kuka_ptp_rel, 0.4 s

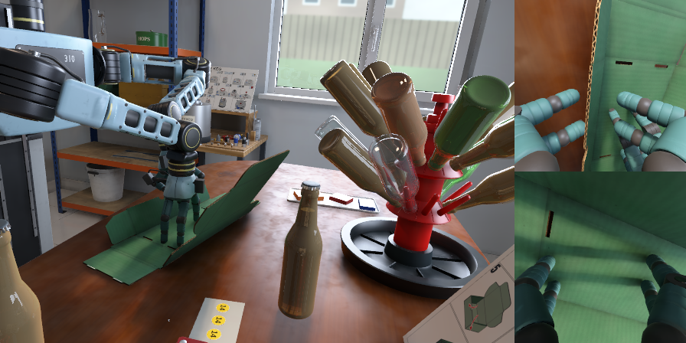R joints 87 16 -108 86 -92 71 152, 468 -25 765, 1 0 -100, -15 99 0, 109, tips 18 -62 131, 19 63 130, -19 62 131, -19 -62 131. L joints 93 35 -112 121 -115 69 85, 413 84 792, 26 -3 -97, 96 -12 26, 37, tips 19 24 109, 19 -29 114, -19 -23 107, -19 24 109. Torso joints 620. Base. Camera 811 -697 1136, -23 93 -29, 96 26 7

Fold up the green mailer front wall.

R: PTP_REL {A1 0.53, A2 0.17, A3 0.38, A4 0.25, A5 0.45, A6 0.55, A7 -0.11}
R: GRIP(105.5)
L: PTP_REL {A1 1.75, A2 5.79, A3 -0.79, A4 10.36, A5 -6.13, A6 2.18, A7 3.31}
L: GRIP(34.1)
L: SET_middle({middle_x 0.0, middle_y -1.9, middle_z 1.2})
L: SET_ring({ring_x 0.0, ring_y -1.1, ring_z 0.2})
